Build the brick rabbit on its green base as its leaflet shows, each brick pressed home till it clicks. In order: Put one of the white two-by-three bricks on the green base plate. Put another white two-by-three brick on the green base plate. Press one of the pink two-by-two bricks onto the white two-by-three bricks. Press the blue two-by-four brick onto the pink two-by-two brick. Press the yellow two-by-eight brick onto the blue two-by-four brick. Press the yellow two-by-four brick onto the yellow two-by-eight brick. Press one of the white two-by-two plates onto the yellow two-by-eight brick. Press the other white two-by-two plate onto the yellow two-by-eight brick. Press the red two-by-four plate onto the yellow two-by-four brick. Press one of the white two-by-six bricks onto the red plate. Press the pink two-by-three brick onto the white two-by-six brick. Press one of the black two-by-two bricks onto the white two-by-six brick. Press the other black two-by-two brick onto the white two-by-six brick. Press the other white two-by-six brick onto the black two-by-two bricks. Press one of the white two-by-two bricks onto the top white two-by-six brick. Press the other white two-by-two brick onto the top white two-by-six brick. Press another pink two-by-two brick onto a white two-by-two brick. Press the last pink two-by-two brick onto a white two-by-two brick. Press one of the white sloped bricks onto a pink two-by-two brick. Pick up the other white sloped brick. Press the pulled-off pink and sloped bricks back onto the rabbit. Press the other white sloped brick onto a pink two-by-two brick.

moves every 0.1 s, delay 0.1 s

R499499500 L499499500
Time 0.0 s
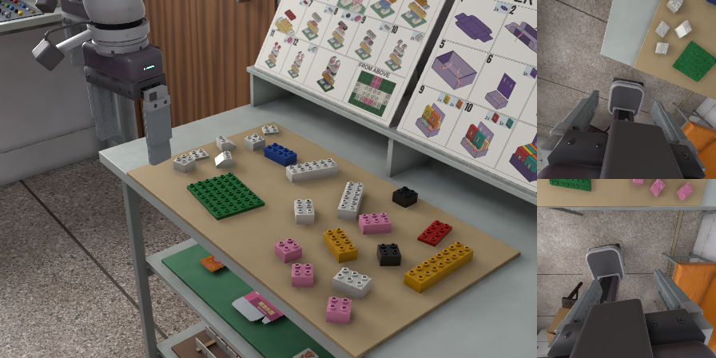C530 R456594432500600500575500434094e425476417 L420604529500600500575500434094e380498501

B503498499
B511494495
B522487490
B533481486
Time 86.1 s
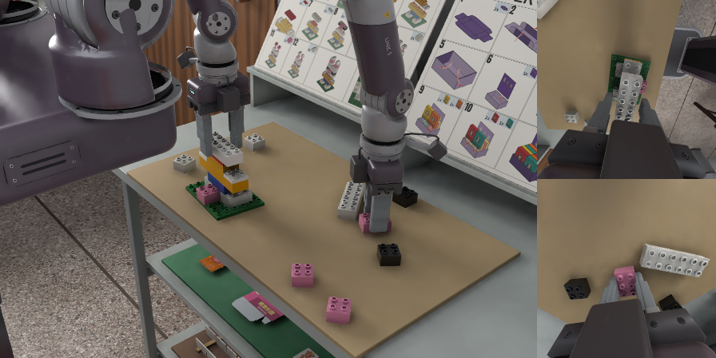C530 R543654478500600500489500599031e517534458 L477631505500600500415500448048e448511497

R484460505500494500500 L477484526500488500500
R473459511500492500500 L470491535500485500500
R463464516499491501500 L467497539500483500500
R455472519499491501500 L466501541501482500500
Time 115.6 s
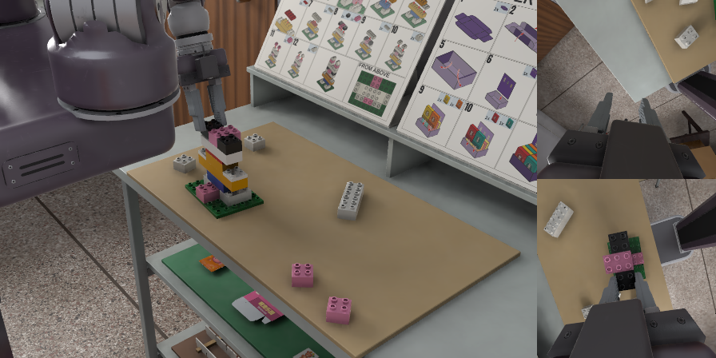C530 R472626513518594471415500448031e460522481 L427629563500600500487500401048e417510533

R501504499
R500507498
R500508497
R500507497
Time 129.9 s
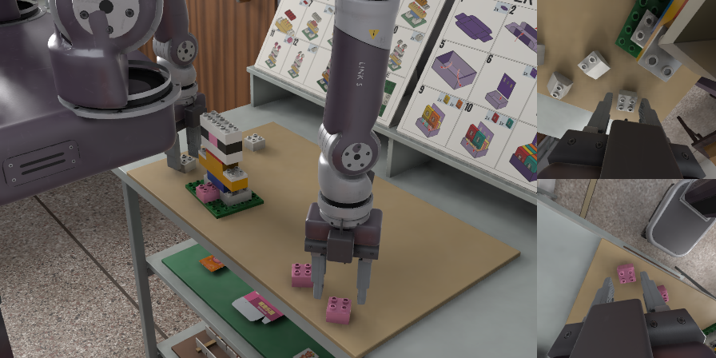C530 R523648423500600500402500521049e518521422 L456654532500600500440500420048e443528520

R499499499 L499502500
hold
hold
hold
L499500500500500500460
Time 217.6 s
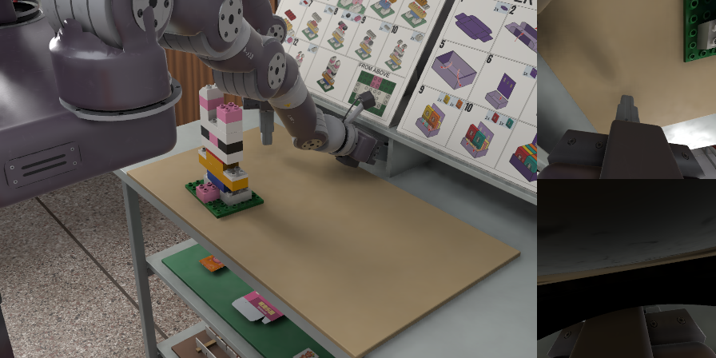C530 R560655543575546547447500585032e491582471 L496650548500600500401500489000e462537525

hold
hold
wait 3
R496499496500500500496
R492498494500499501500
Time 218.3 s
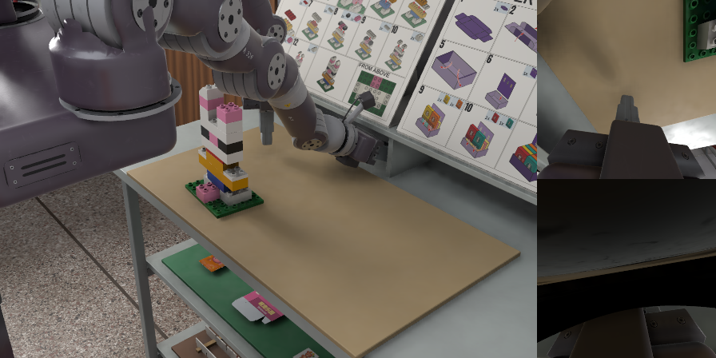C530 R560655543575546547447500585031e491582471 L496650548500600500401500489000e462537525

R487496491500498501500
R483493487500497501500
R479489484498495501500
R477487482497493501500
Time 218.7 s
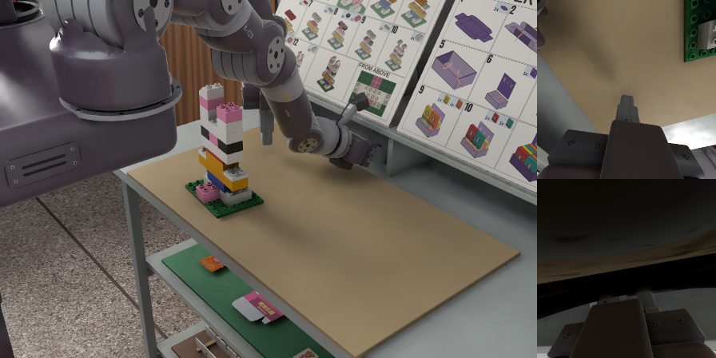C530 R555654540574547549445499583031e490574471 L496650548500600500401500489000e462537525

R478485481496492501500
R482485479495492501500
R491485475492493500500
R500486473490493498500
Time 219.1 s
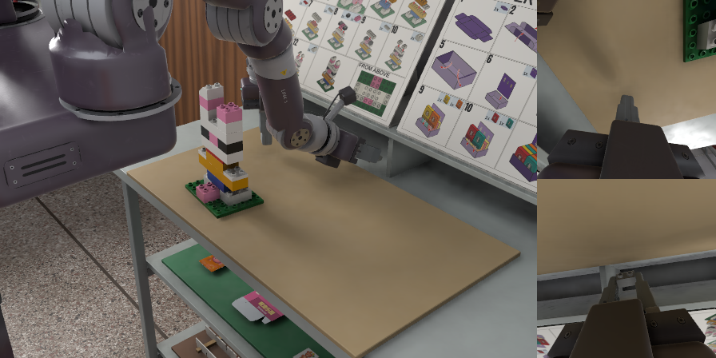C530 R546648532567551554436503577031e490559469 L496650548500600500401500489000e462537525

R505489477489493496500e504484484 Le499501500
R506493484490493495500
R504496491494496496500
hold
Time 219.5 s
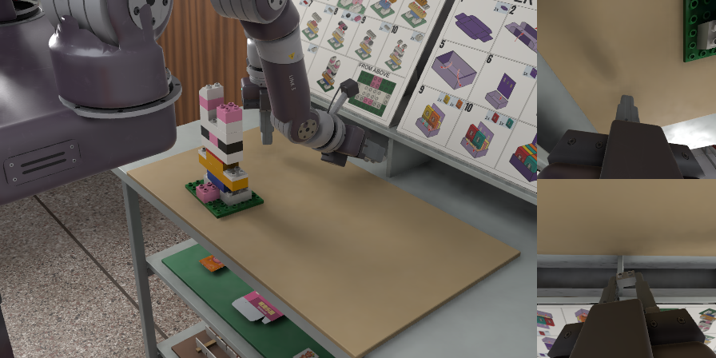C530 R547644523564555553429517568031e492551464 L496650548500600500401500488000e462537525

L499499499
hold
hold
hold
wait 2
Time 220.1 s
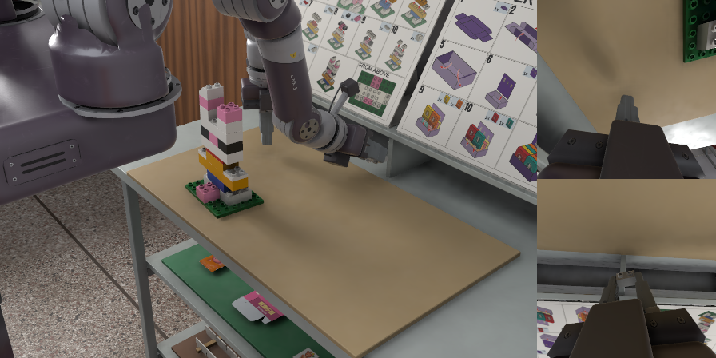C530 R548644522565555553429520567031e492551464 L496650548500600500401500489000e462537525

hold
R500498500
hold
R499499500
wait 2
R500497493493494497500
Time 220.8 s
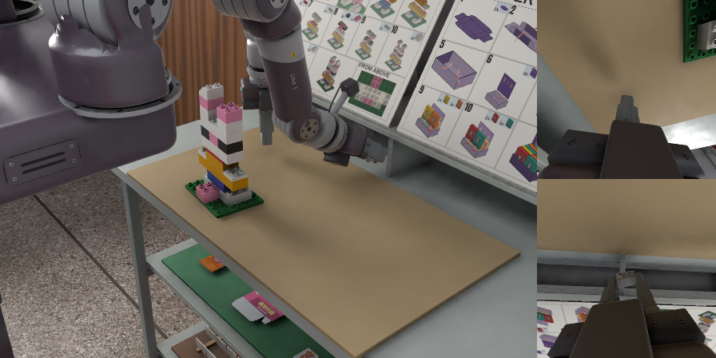C530 R547644522565555553429520567031e492551464 L496650548500600500401500489000e462537525

R500495487486489492500
R500493480479483488500
R500492476475479484500
R500492474473476483500
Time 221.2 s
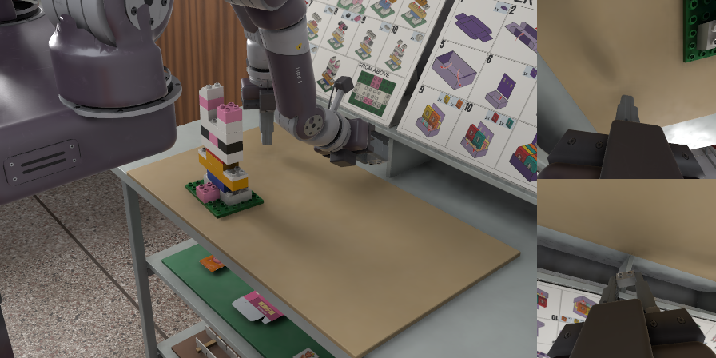C530 R548642516563559552422543546031e494546462 L496650548500600500401500489000e462537525

R500493474472476483500
R501494475473476483500
R501495476473475483500
R500496477474475483500
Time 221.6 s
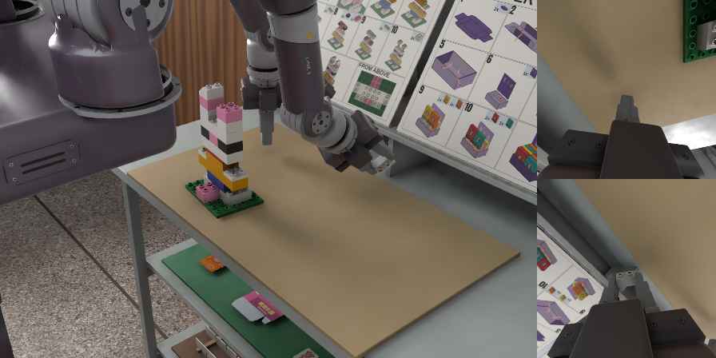C530 R548640506560563550430571495031e497539458 L496650548500600500401500488000e462537525

R500497477474474484500
R500499478474474484500
R500500479474474484500
R499502480475473483500
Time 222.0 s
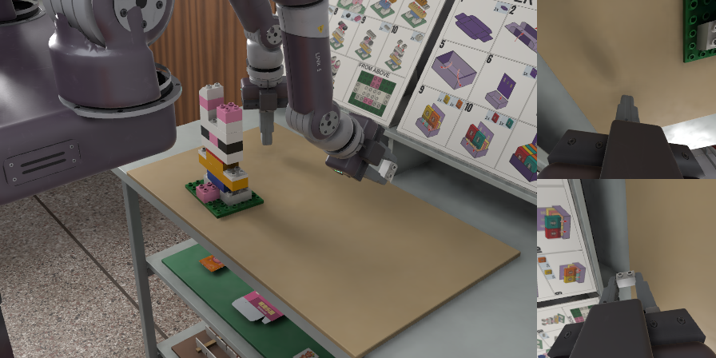C530 R549639496558567547461573445031e500535454 L496650548500600500401500488000e462537525

R499504482476473483500
R498505483476472482500
R498506485477472482500
R497507487477473482500
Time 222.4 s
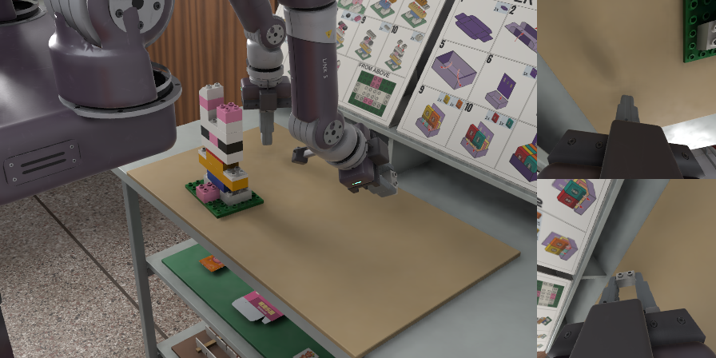C530 R549641489556568547507552415031e503534451 L496650548500600500401500489000e462537525

R497508488477474482500
R498507491479476483500
R499505494482478485500
R498503496485483488500
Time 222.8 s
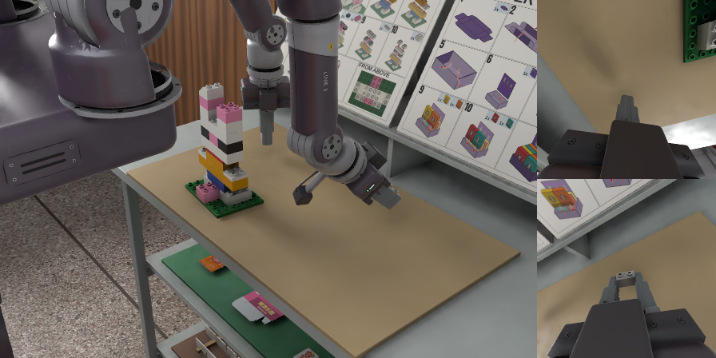C530 R548645484556568546549517415031e504537449 L496650548500600500401500489000e462537525

R498503497489488491500
R499508499494494495500
R500514500
R499514500500499500500
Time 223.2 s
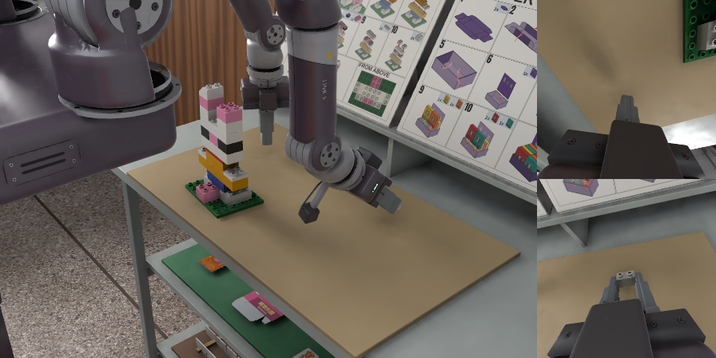C530 R548648484557568546563500422031e504539449 L496650548500600500401500489000e462537525

R499509499
R499505499
R499504499
R499503499
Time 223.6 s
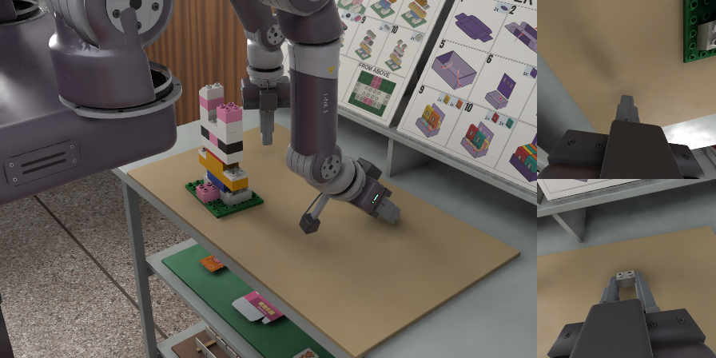C530 R548652484557568546563500422031e505544449 L496650548500600500401500489000e462537525

R499501500
R500501500
hold
hold
R500501500500500501517
